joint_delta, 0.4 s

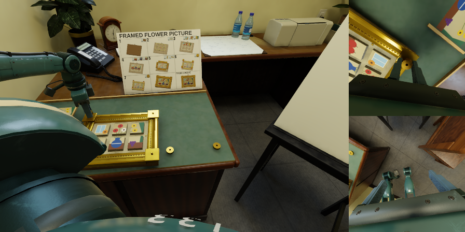R joints 116 50 -92 117 -68 98 -112, 373 -185 1047, 0 0 -100, 0 -100 0, 110. L joints 59 99 -81 85 98 -71 137, 288 630 824, -2 -1 -100, 45 89 -2, 26. Torso joints 340. Base. Head 37 43. Camera 95 50 1273, 58 44 -68, 61 -80 0

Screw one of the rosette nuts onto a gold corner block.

L500508498508499508500475 B500500500 E499500
